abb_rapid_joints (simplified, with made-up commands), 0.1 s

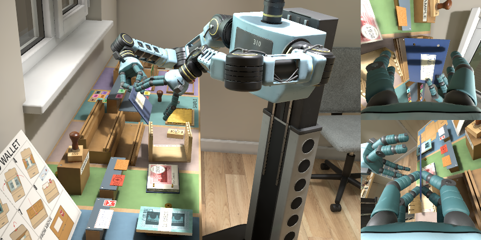R joints 8 47 3 108 108 -86 70, 431 -206 253, 8 88 -47, 71 -39 -59, 0, tips 19 -6 130, 19 6 131, -19 6 130, -19 -6 131. L joints 96 13 -101 122 43 -75 -89, 417 -98 251, 63 -35 -70, 61 -33 72, 112, tips 19 66 131, 19 -66 131, -19 -66 131, -19 66 131. Torso joints 712. Base. Camera 959 1081 795, -44 -79 -42, -89 46 6
T_ROB_R: MoveAbsJ [8.1,46.9,2.9,108.3,107.7,-86.2,70.1], v10, fine, tool0;
T_ROB_R: g_MoveTo 0.0;
T_ROB_R: Set_thumb [18.6,-6.3,130.0];
T_ROB_R: Set_index [18.6,6.2,130.8];
T_ROB_R: Set_middle [-18.6,6.2,130.4];
T_ROB_R: Set_ring [-18.6,-6.3,131.2];
T_ROB_L: MoveAbsJ [96.2,13.3,-101.0,122.2,42.8,-74.6,-88.8], v10, fine, tool0;
T_ROB_L: g_MoveTo 111.7;
T_ROB_L: Set_thumb [18.6,66.0,131.2];
T_ROB_L: Set_index [18.6,-66.1,131.1];
T_ROB_L: Set_middle [-18.6,-65.9,131.2];
T_ROB_L: Set_ring [-18.6,66.0,130.9];
Set_torso [712.1];
Set_base [0.0,0.0,0.0];

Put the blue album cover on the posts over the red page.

T_ROB_R: MoveAbsJ [10.2,46.7,1.9,107.4,109.5,-87.1,73.1], v100, fine, tool0;
T_ROB_R: Set_thumb [18.6,13.7,117.7];
T_ROB_R: Set_index [18.6,-25.1,108.1];
T_ROB_R: Set_middle [-18.6,-23.1,108.9];
T_ROB_R: Set_ring [-18.6,26.8,107.6];
T_ROB_L: MoveAbsJ [96.9,11.9,-100.6,122.8,39.5,-76.2,-86.5], v150, fine, tool0;
T_ROB_L: g_MoveTo 111.3;
T_ROB_L: Set_thumb [18.6,65.1,131.3];
T_ROB_L: Set_index [18.6,-65.9,131.6];
T_ROB_L: Set_middle [-18.6,-65.2,131.7];
T_ROB_L: Set_ring [-18.6,66.2,130.9];
Set_base [-0.1,0.1,0.0];
